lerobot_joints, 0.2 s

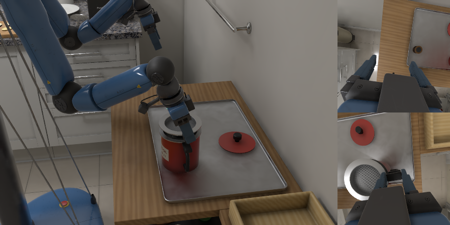R joints 38 12 108 10 -102 -26, 477 -477 177, 34 -4 -94, -14 -99 0, 42. L joints -15 21 110 0 -111 0, 569 85 249, 33 -9 -94, -26 -97 0, 94. Torso joints 761. Base. Camera 119 -1322 802, 29 81 -52, 94 -34 -1
{"right_j1.pos": 38.1, "right_j2.pos": 12.5, "right_j3.pos": 107.7, "right_j4.pos": 10.4, "right_j5.pos": -102.5, "right_j6.pos": -26.5, "right_grip.pos": 45, "left_j1.pos": -15.0, "left_j2.pos": 21.1, "left_j3.pos": 109.6, "left_j4.pos": -0.1, "left_j5.pos": -110.7, "left_j6.pos": 0.1, "left_grip.pos": 100, "t1.pos": 760.6, "forward.pos": 0.0, "left.pos": 0.0, "turn_left.pos": 0.0}

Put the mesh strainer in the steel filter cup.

{"right_j1.pos": 37.5, "right_j2.pos": 12.1, "right_j3.pos": 107.4, "right_j4.pos": 8.9, "right_j5.pos": -101.8, "right_j6.pos": -26.2, "right_grip.pos": 35, "left_j1.pos": -15.0, "left_j2.pos": 21.1, "left_j3.pos": 109.6, "left_j4.pos": -0.1, "left_j5.pos": -110.7, "left_j6.pos": 0.1, "left_grip.pos": 100, "t1.pos": 760.6, "forward.pos": 0.0, "left.pos": 0.1, "turn_left.pos": 0.0}
